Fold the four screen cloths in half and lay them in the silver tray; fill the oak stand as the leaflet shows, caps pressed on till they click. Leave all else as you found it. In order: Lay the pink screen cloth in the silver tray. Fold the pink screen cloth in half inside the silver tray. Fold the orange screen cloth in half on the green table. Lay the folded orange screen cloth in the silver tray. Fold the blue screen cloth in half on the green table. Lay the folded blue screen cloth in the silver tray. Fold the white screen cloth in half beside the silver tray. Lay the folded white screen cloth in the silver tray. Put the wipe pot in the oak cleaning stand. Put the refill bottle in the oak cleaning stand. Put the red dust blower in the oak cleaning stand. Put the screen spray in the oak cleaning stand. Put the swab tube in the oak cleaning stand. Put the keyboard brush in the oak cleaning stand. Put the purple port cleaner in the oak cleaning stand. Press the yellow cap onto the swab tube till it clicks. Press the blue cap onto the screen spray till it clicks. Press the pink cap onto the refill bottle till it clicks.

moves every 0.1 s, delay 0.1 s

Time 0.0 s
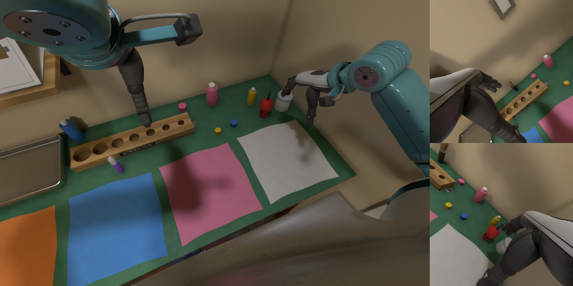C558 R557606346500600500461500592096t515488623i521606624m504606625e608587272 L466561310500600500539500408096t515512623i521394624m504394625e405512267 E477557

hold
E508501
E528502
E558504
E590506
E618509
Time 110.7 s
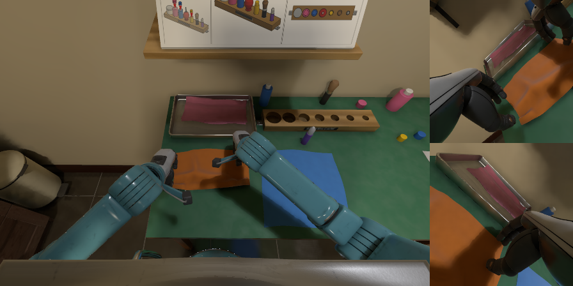C558 R517646328500600498502502600040t515519624i521574625m504574625e571607255 L468635307500600505499505400035t514478624i521428625m504428625e412608236 E500557

R500506501
hold
Rt500502500i500498500m500498500
R500502499t500505500i500496500m500496500
R500502497
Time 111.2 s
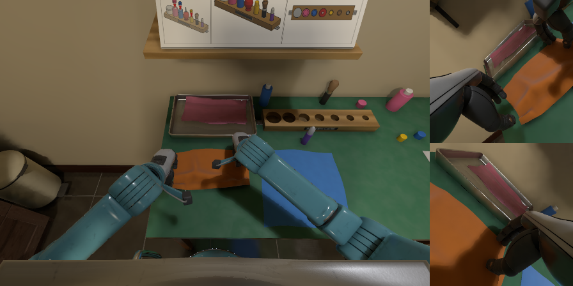C558 R517648328500600499502501600039t515520624i521573625m504573625e572607256 L468635307499600505499505400035t514478624i521428625m504428625e412608236 E500557

R500502496i500495500m500496500
R500502496t500504500m500496500
R500502495i500495500m500496500
R500502494t500504500i500494500m500496500
R500503494t500504500m500496500
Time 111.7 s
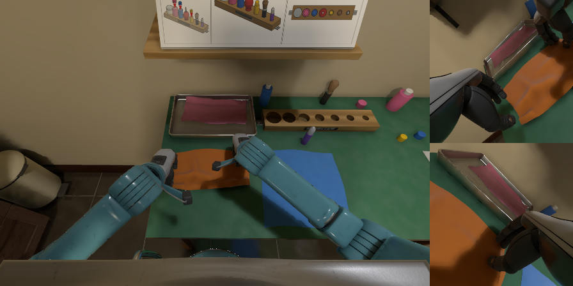C558 R517648327500600499502501600028t515526624i521571626m504566625e572607255 L468635307499600505499505400035t514478624i521428625m504428625e412608236 E500557

R500503495i500498499m500496500
R500503494t500503500m500496500
R500503494t500503500m500496500
R500502495t500503501i500499500m500496501
R500502496m500496500
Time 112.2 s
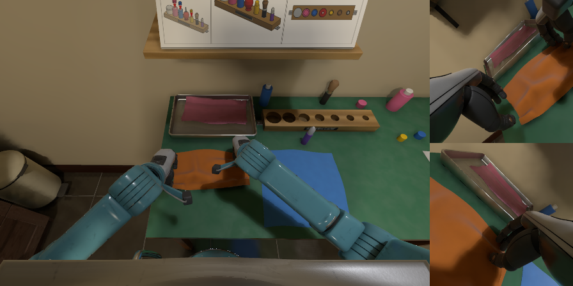C558 R517648325500600499502501600019t515532624i521571625m504560625e572608253 L468635307499600505499505400035t514478624i521428625m504428625e412608236 E500557

R500502496t500503500m500495500
Rt500504500m500494500
Rt500504500m500495500
Rt500504500
R501503498t500505500m500499499
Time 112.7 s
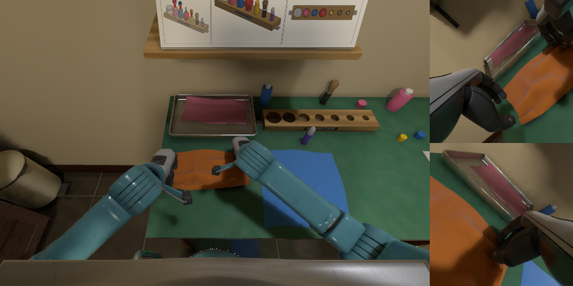C558 R517647324500600499502501600011t515537625i521570626m504555626e573608253 L468635307499600505499505400035t514478624i521428625m504428625e412608236 E500557

Rt500505500
Rt500506500
Rt500507500
Rt500507497i500495499m500497499
Rt502521491i500485497m501492497
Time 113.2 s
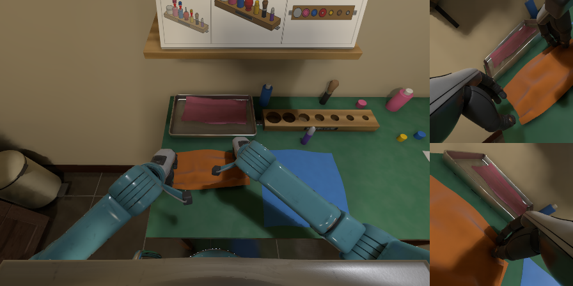C558 R517647324500600499501501600006t515542626i521570626m504555625e573608253 L468635307499600505499505400035t514478624i521428625m504428625e412608236 E500557

Rt504533483i499476492m501487494
Rt504531483i499476491m501487494
Rt503526485
Rm500494497
hold
